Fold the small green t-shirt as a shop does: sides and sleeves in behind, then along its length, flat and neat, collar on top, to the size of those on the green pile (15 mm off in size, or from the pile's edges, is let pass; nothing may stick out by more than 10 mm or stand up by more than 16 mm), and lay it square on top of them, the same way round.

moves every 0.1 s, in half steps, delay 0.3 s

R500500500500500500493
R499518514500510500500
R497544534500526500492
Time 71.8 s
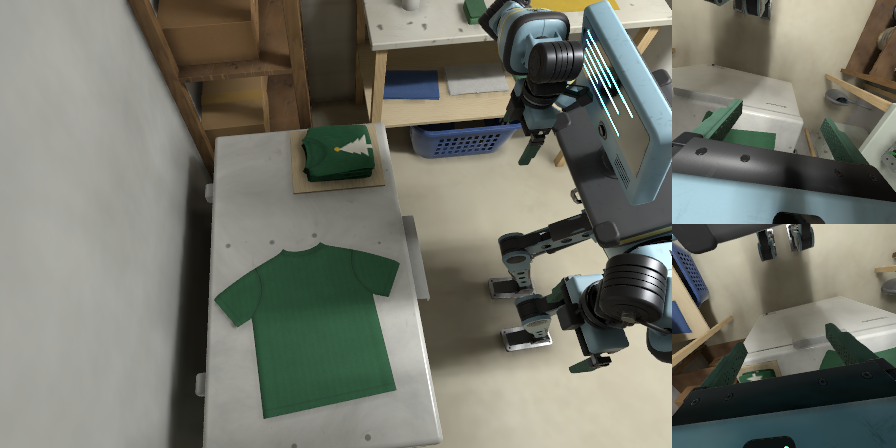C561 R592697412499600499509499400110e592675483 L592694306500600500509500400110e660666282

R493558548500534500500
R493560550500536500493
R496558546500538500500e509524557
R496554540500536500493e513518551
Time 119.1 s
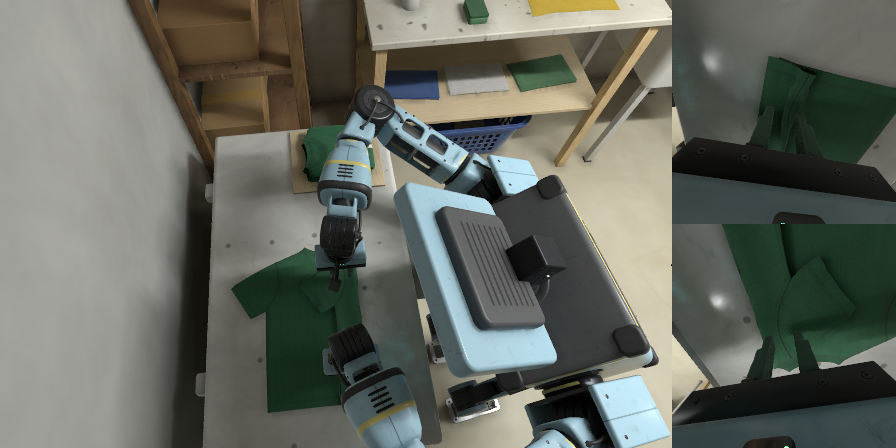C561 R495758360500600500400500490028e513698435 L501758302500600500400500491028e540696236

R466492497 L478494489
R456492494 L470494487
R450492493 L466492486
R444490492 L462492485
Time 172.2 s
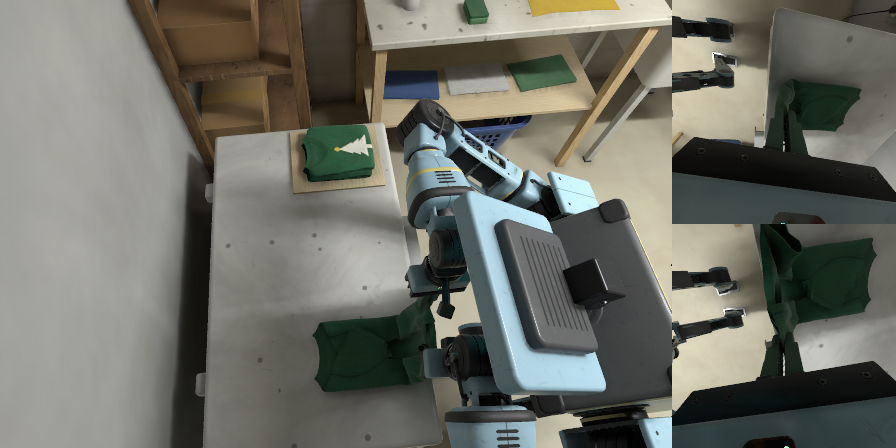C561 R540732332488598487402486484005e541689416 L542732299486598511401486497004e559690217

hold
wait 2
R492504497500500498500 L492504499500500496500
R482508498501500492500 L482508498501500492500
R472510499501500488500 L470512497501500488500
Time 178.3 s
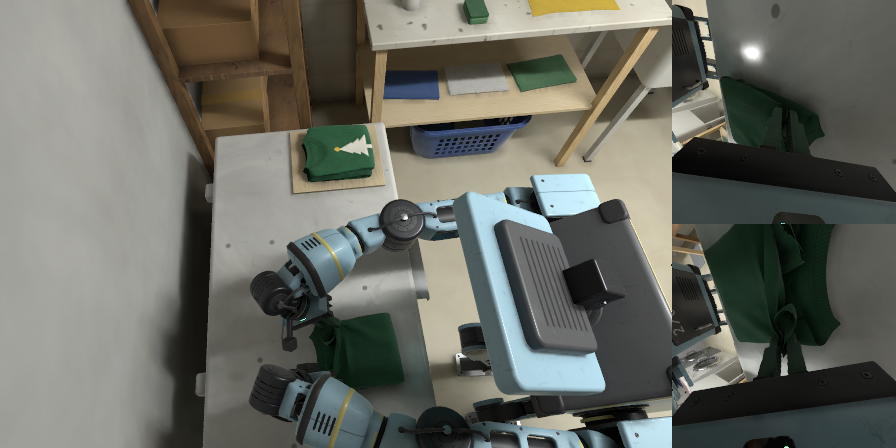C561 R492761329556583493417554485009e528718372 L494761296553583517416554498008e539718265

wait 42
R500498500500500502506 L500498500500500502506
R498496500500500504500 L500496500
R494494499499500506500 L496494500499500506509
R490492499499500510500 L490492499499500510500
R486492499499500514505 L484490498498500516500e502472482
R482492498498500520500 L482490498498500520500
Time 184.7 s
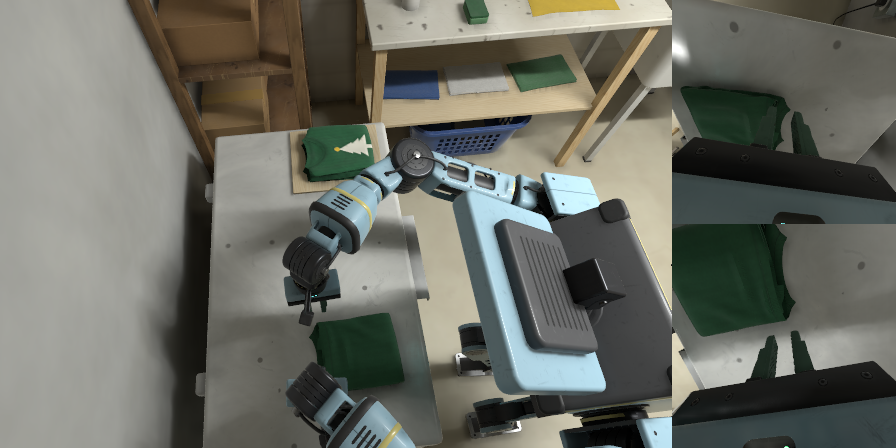C561 R482747334501599488401499483020e532700399 L485747289499599512400500497022e548693237

R527502487514508501500 L536498483493496511504
R528504481512506501500 L540498486493494513500e524492456
R529506475508504499500 L541496488493494515503e522500456
R528510462504502498500 L543496490490494517500e522498462
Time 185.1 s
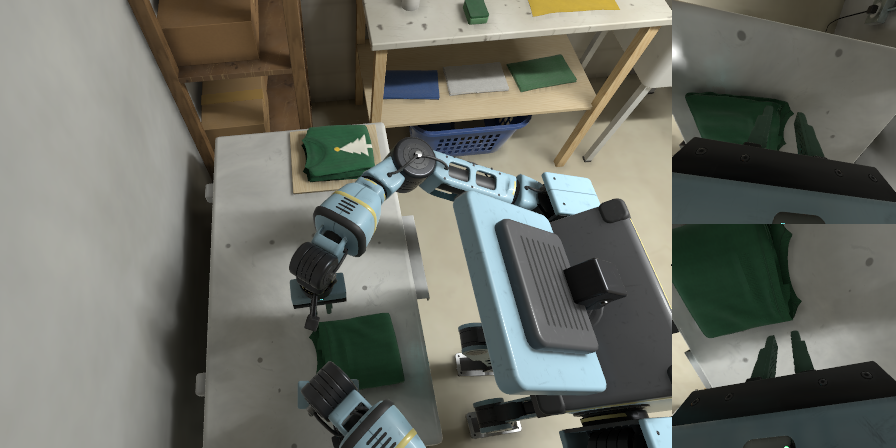C561 R485747333500600493401500486020e532698398 L490747286493599509400494495031e552689232

R527512452 L545496494490494517503e519498468
R525516450 L546498500492496519500e517500471
R518520454 L548500505494498522504e513506473
R514524461 L549500513496500524500e506514478
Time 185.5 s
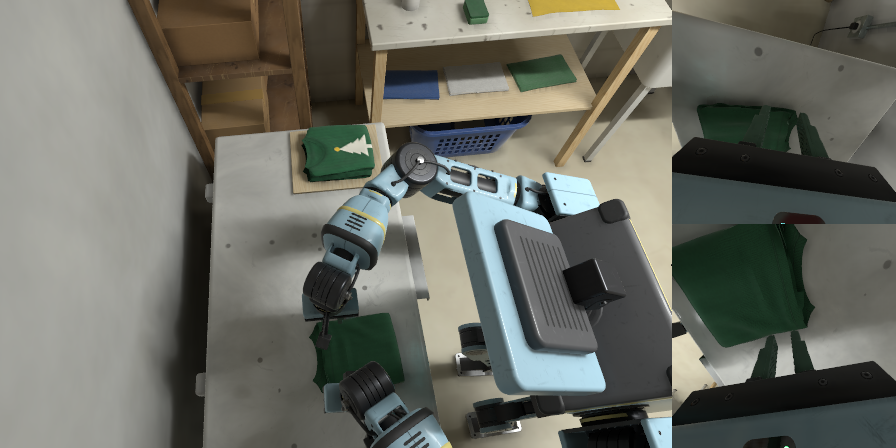C561 R492749327500600500401500490020e532697393 L499746284481598501402481492038e557688222

R509528471 L548500519498500526503e500522482
R506530478 L546500522498500526500e493524489
R503530484 L544500524498500526504e490514503
R501530492 L540500526498500524500
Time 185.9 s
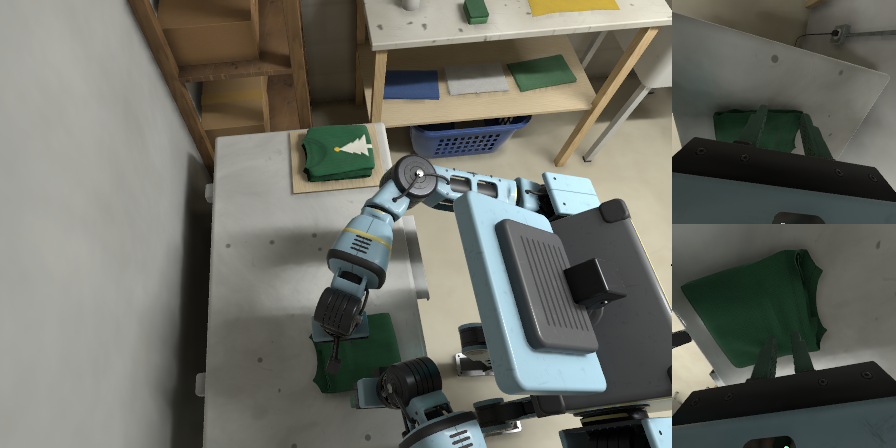C561 R496754316500600500401500490020e531699385 L511746285462592496408462491048e559691216

R500528498 L534502527498500524503
R500524500 L529502529498500522500
R500520500 L525504529498500520503
R500516500 L521504530498500520500
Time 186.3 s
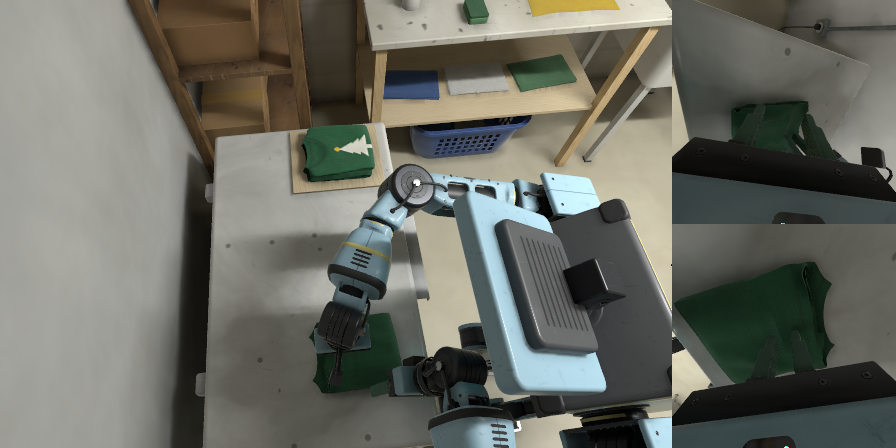C561 R497760313501600500401500490020e530701383 L519746290446584494416446492052e558692217

R500512500 L519504532498500518504
R500508500 L515504532498500516500
R500506500 L511504527499500514500
L507502515
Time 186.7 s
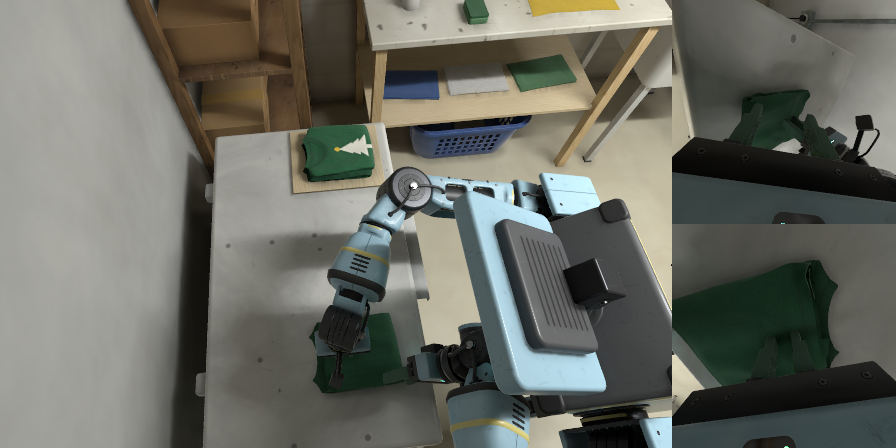C561 R497764313500600500401500490020e529703383 L525746297433574493427433493058e555689226

hold
R500502500
hold
B498500500
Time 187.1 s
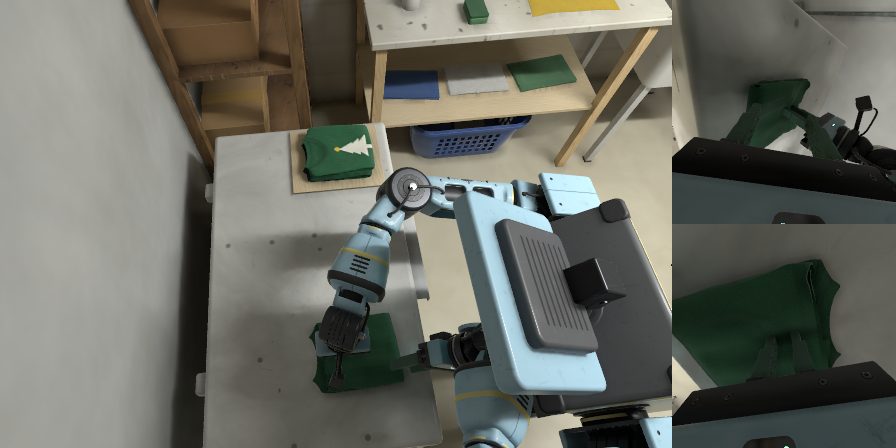C561 R497766313500600500401500490020e529704383 L527747302426567492434426493062e551687235

B490500500
B476500500
B462500500
B452500499
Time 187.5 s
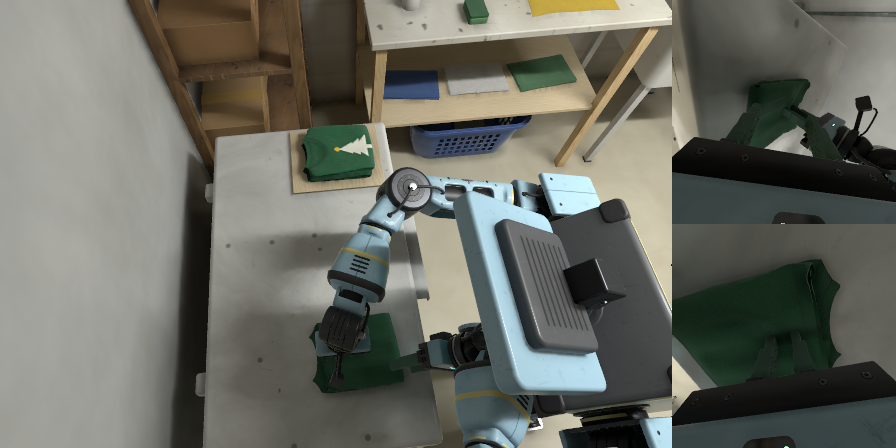C561 R497766313500600500401500490020e530704383 L527747302426567492433426493062e552687235

B451500499
B458500500
B471500500
L494504499 B488500500
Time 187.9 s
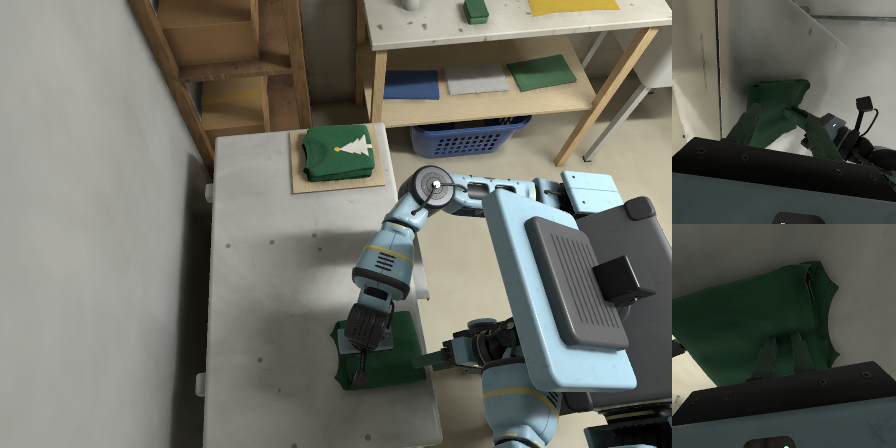C561 R512766314500600500401500490020e545704385 L542747304426567492433426493062e567687236

hold
hold
hold
hold
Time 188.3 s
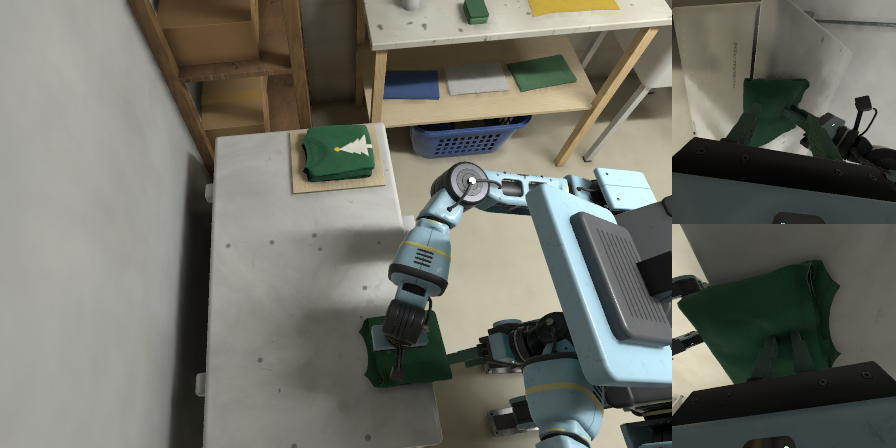C561 R527765316500600500401500490020e558704386 L557746305426567492434425493062e580687237

hold
hold
hold
hold
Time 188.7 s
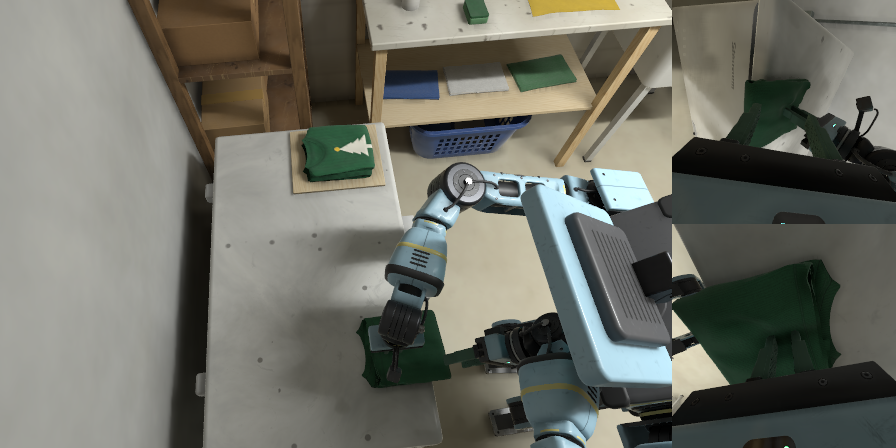C561 R525765316500600500401500490020e557704386 L555747305426567492433426493062e579688237

R500500500
L500504502500498500504
L499514506500496500500
L499524512500496502503
L498532518499498506500
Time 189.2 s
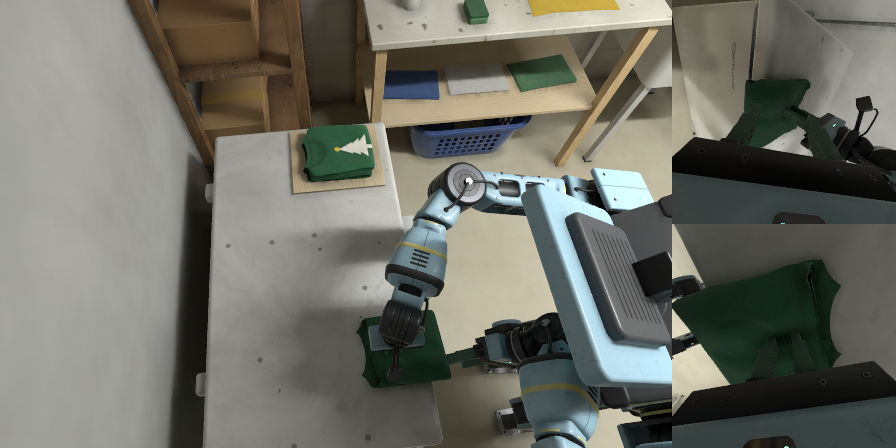C561 R525766316500600500401500490020e558704386 L555747305426567492433426493063e580688237

L500538522499500508505
L500540526499500510500
L499540528499500514500
L499538528499500516500
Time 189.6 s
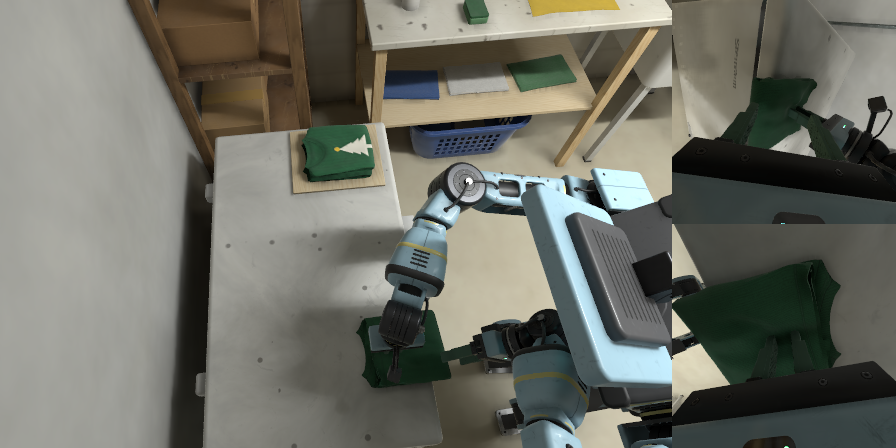C561 R525765316500600500401500490020e558704386 L555753308424565490436424492074e577690243

L499536528499500516500e486522563
L498532526499500516500e490518559
L498528522499500514500
L499522516499500510500
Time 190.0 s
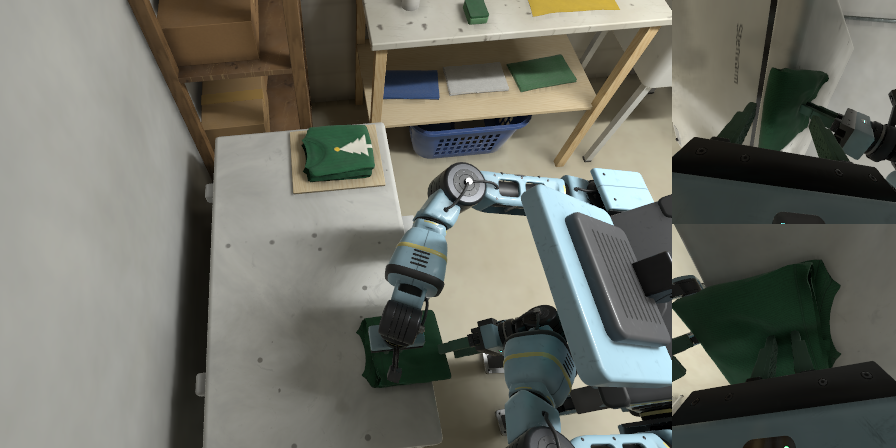C561 R525765316500600500401500490020e558704386 L555762314418556490444417493074e572696255

L499514510499500506500
L500510504
hold
hold
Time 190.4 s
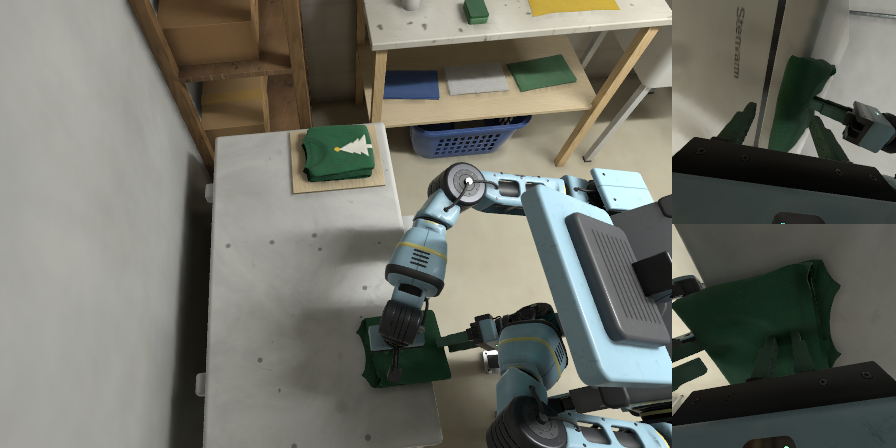C561 R525765316500600500401500490020e558704386 L554767318413548489453412494074e570700267

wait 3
L498500500
hold
L498500500
hold
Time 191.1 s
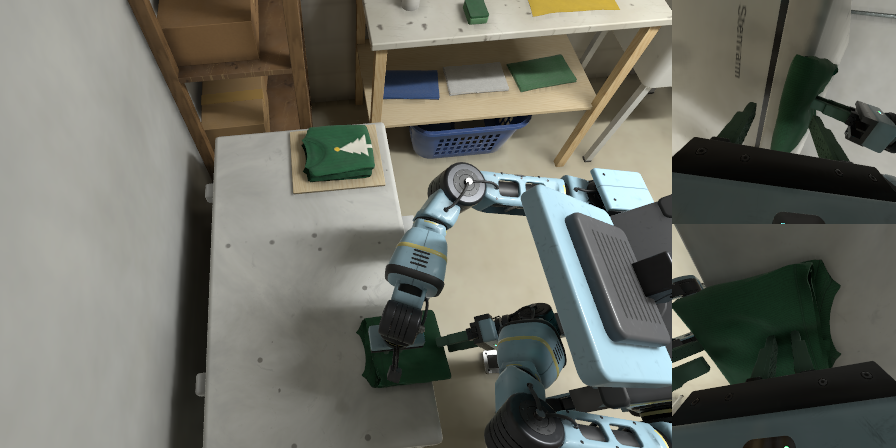C561 R525765316500600500401500490020e558704386 L554768319413547489453412494074e570701268

hold
L488500499500500500504
L476500498
L472502497
L472504497
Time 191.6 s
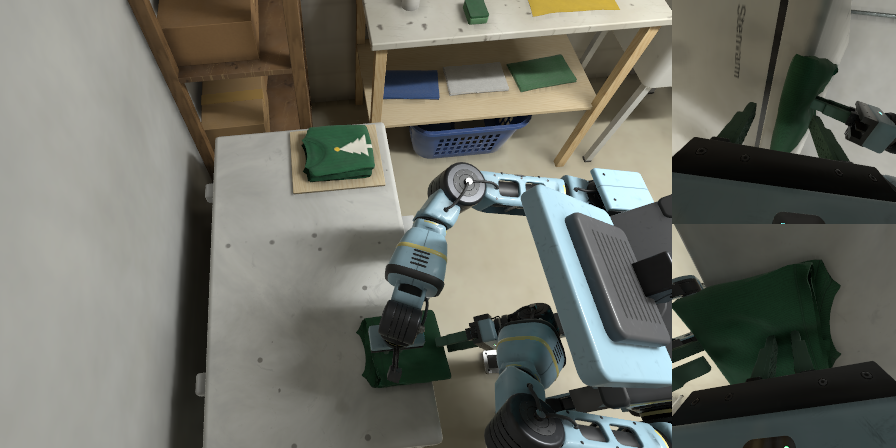C561 R525765316500600500401500490020e558704386 L553768319413547489453412494074e570701267

L472502497
L476500498
L478498498
L482498498500500502490e501494494
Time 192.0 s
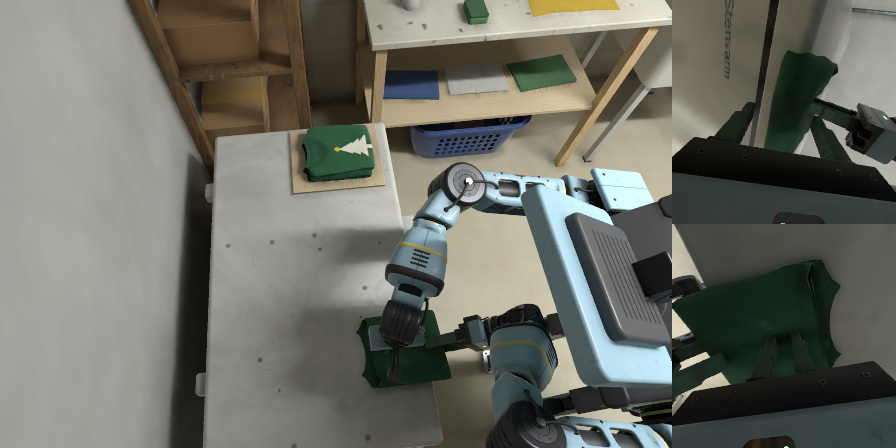C561 R525765316500600500401500490020e558704386 L547769318413547489453412494078e570701265

L492496499e502492500
L500494500500500500483e502490498
L506494501
L506494501500500500488
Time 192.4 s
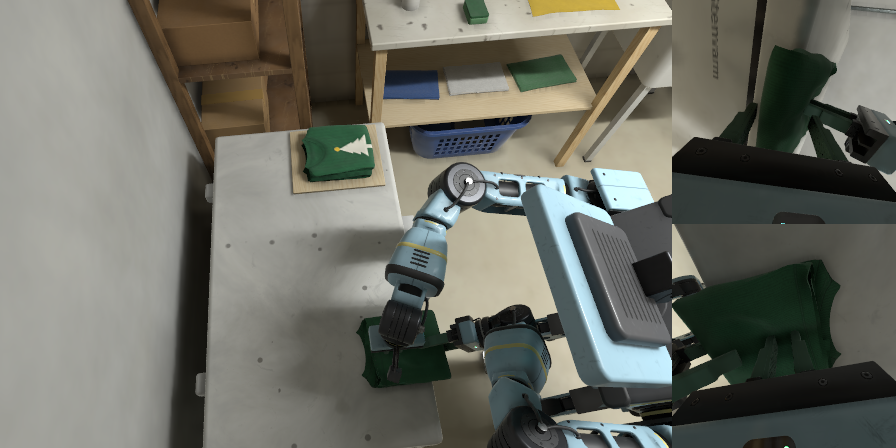C561 R525765316500600500401500490020e558704386 L543768317412547489454412494068e570701263

L506494501
L506494501500500500489
L506494501
L506496501500500500490
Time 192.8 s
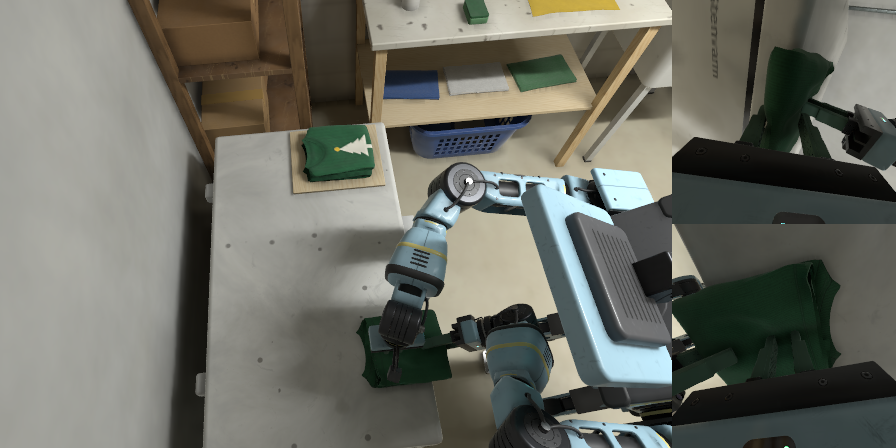C561 R525765316500600500401500490020e558704386 L544767318412547489453412494043e571699263

L506498501
L506500501500500500490
L504502500500500500490
L504504500500500500496
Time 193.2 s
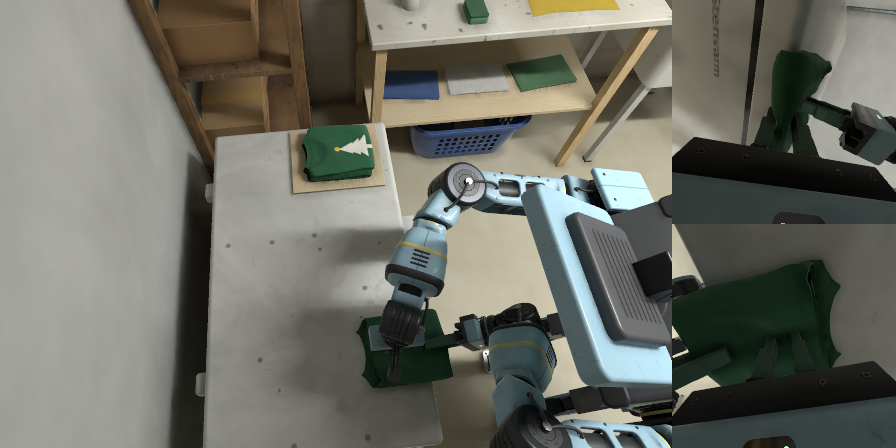C561 R525765316500600500401500490020e558704386 L545766318412547489453412494022e571699263

hold
L504502500
hold
L502502500
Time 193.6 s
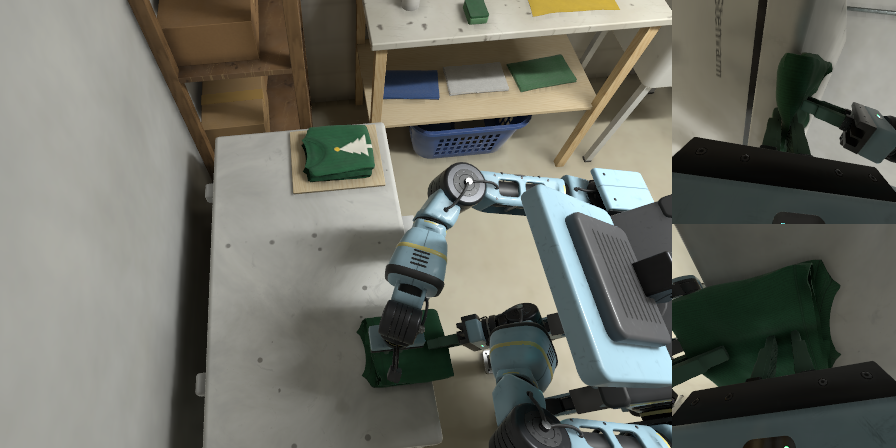C561 R525765316500600500401500490021e558704386 L546766318412547489454412494008e571699264

hold
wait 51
R500480500
R500458502500500500503
R500448504
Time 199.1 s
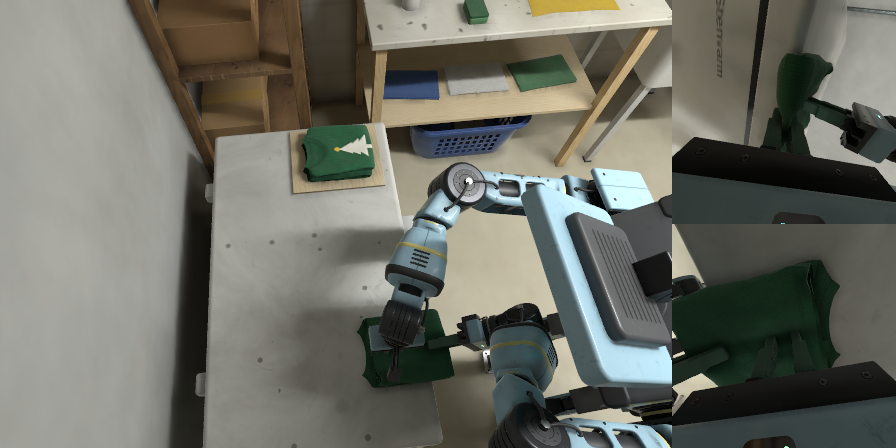C561 R525765316501600500401501490021e558704386 L547766318412547489454412494008e571699264

R501446508500500500504
R502446518
R503446530
R506448549
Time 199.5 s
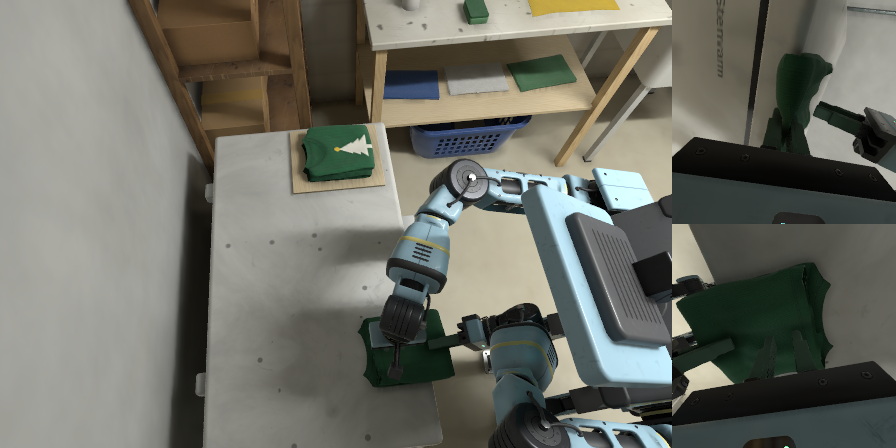C561 R525758316500600500401500490024e559700386 L547766318412547489454412494008e571699264

R506448563500500500503
R509452573
R511456581e524476570 L500498500500500498500
R512462584 L496490500501500494500
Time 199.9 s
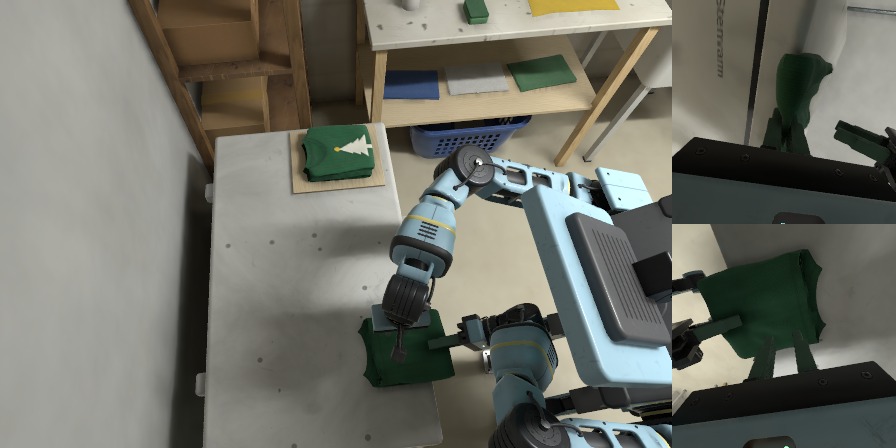C561 R526746323500600500401500490025e561695393 L547766318412547489454412494008e571699264

R512470582500500498504 L490480499501500490500
R513474578 L486472499501500486500
R515476578 L484470499501500484500
R517478580 L484468499501500484500
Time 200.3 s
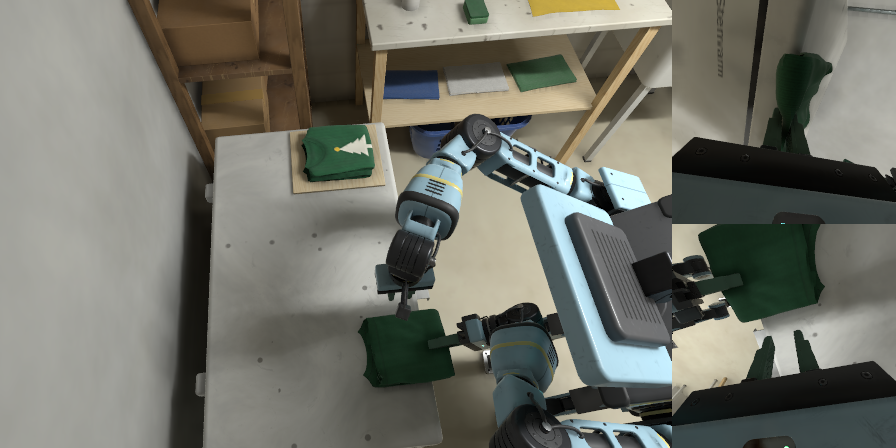C561 R528736341500600499401500490028e566690408 L546765318413548489452413494008e571698262

R519480580500500500503e536498564 L484464497502500482500e513476465
R519482578e539498560 L480462496502500480500e513476463
R521484576 L480462498504500478500e513480465
R519488574 L480462496504500476500e511488469
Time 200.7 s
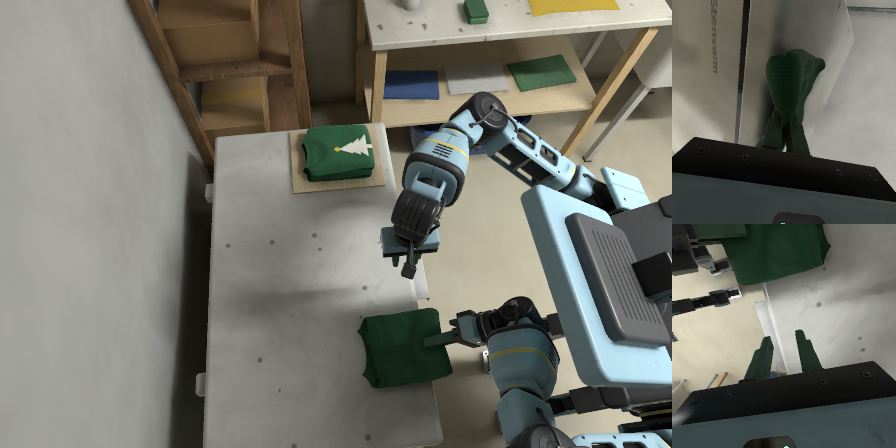C561 R531731358501600499401500490032e572690423 L543759317419558490442419493008e573694255

R518492570502500500503 L478458496502500474500e511488471
R518494566 L478456496502500474500
R518496562 L478456496502500474500
R515496554500500498500 L478456496503500472500
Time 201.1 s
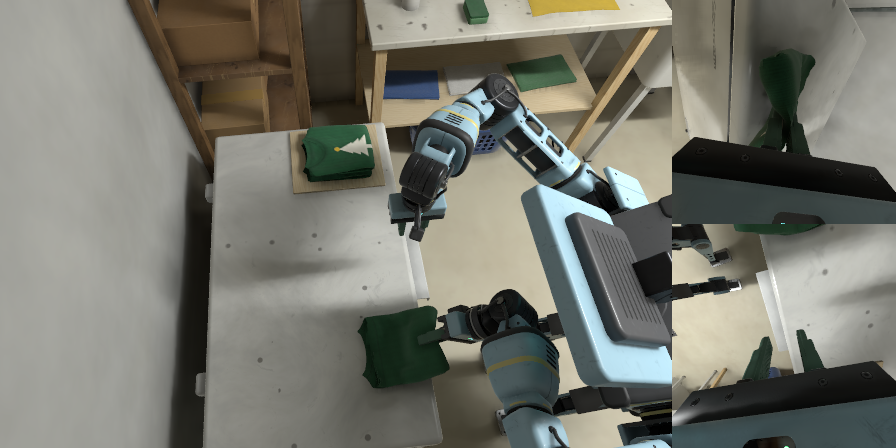C561 R536727375500600499401500490035e580691437 L539750317431571491429430491007e576690247

R514498545 L478456496503500472500
R508500527 L478458494505500472500
R503500508500500500503 L479458492505500472500
L479456490503500472500
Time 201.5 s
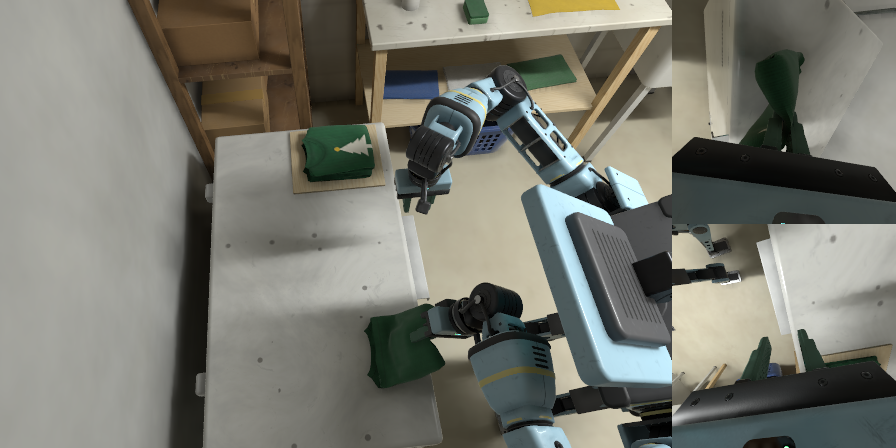C561 R540726389500600500401500490038e587695446 L534741316447585493416447489007e577688244

L483456492502500474500
L488456495502500476500
L491458493502500478500
L493458491502500480500e502488526
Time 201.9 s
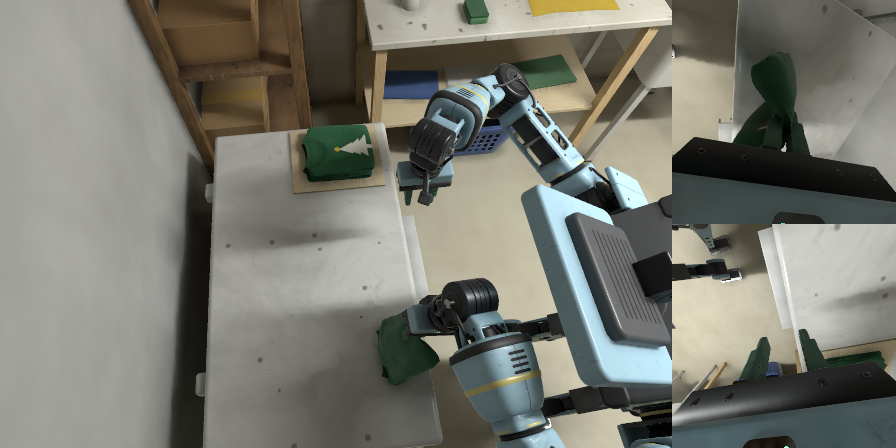C561 R541726393500600500401500490041e589696448 L530731314467594496406467488007e577689246

R500500500 L495460491502500480500e503486528
L497460494502498482500
L497464494501498486500
L497466494501500488500
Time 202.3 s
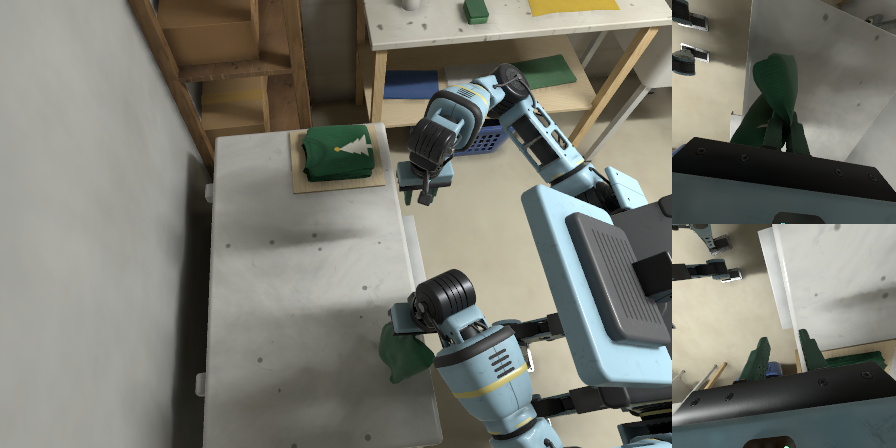C561 R541726393500600500401500490041e589696448 L528721313484599498402484488007e576687251

L499472494501500488500
L500484496
L500496498500500498500
hold
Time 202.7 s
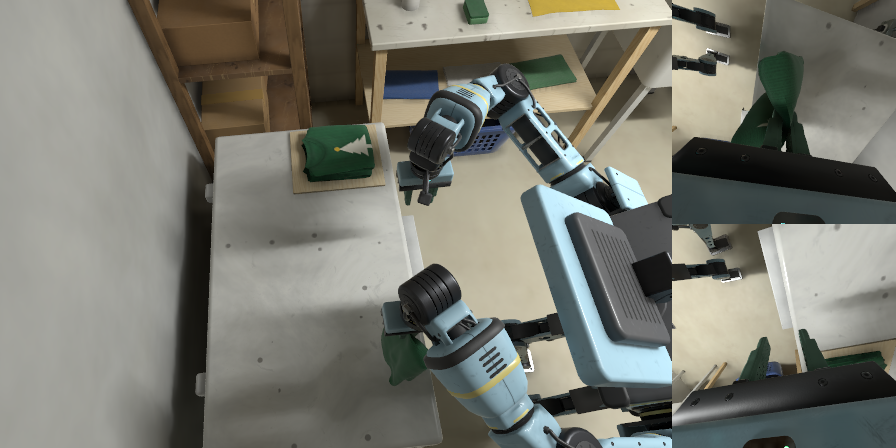C561 R541726393500600500401500490041e589696448 L527713311497600500401497488007e577685257

L500500500
hold
hold
hold
